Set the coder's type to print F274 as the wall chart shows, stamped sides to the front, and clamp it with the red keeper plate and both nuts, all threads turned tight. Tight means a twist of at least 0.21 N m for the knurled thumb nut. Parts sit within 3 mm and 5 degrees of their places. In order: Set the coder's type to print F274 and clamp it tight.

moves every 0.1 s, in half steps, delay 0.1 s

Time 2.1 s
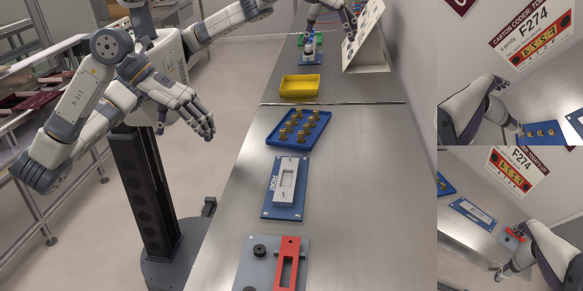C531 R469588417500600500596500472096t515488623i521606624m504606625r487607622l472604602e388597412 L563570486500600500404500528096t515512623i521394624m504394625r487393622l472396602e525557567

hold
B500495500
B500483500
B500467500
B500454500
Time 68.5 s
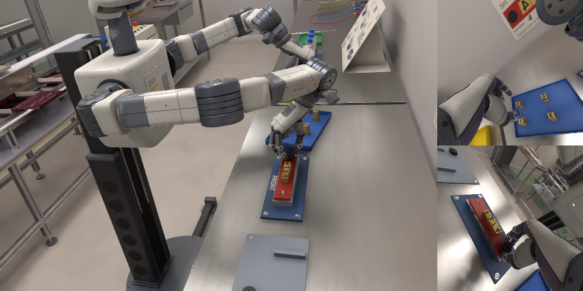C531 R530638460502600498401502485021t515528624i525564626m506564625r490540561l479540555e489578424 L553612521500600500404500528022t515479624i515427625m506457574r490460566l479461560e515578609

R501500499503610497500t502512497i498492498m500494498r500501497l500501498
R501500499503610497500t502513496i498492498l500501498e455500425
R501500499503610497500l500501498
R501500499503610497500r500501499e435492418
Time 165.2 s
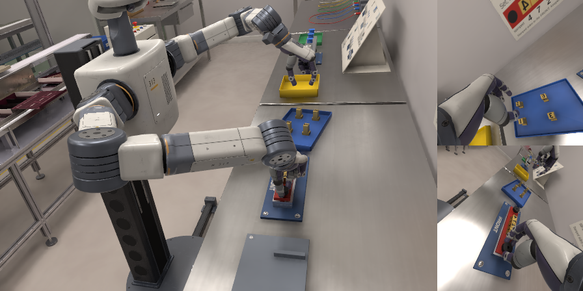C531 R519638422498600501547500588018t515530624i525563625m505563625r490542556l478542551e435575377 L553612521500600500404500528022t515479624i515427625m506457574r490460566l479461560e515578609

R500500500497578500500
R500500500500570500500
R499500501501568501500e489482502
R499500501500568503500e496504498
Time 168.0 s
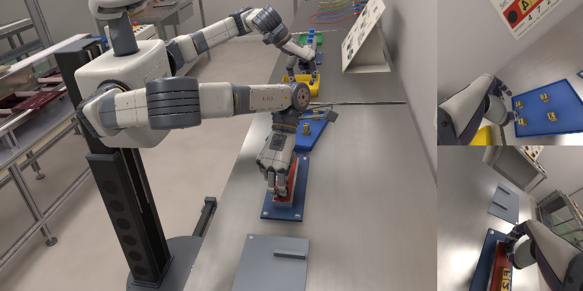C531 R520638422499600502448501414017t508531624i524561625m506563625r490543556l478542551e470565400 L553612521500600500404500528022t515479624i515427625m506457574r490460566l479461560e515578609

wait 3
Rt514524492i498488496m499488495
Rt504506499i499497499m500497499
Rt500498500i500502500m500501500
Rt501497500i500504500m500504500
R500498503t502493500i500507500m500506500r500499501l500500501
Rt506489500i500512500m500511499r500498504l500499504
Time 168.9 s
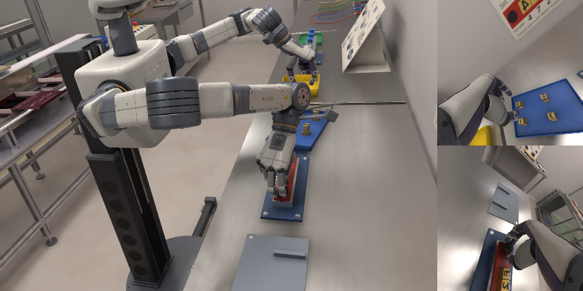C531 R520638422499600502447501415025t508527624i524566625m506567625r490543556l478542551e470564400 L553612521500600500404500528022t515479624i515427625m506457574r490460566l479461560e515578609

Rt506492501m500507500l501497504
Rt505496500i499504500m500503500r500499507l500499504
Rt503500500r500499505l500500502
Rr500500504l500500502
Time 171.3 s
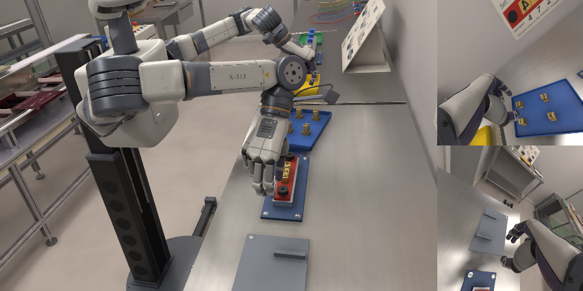C531 R512614396499600502447501415039t515520624i523573625m506574625r490540566l479540559e449550391 L553612521500600500404500528022t515479624i515427625m506457574r490460566l479461560e515578609

hold
hold
hold
hold
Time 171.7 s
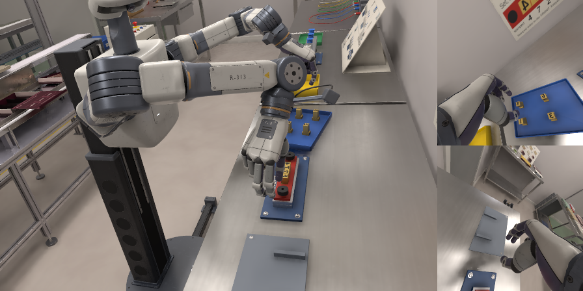C531 R512614396499600502447501415039t515520624i523573625m506574625r490540566l479540559e449550391 L553612521500600500404500528022t515479624i515427625m506457574r490460566l479461560e515578609

hold
hold
hold
hold
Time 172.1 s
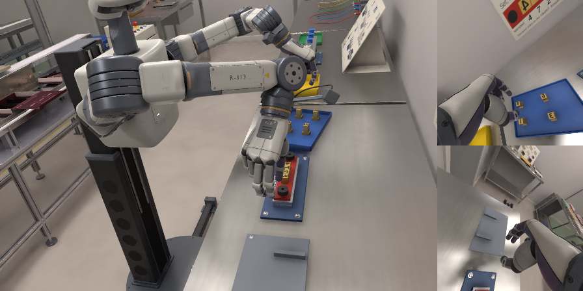C531 R512614396499600502447501415039t515520624i523573625m506574625r490540566l479540559e449550391 L553612521500600500404500528022t515479624i515427625m506457574r490460566l479461560e515578609

done
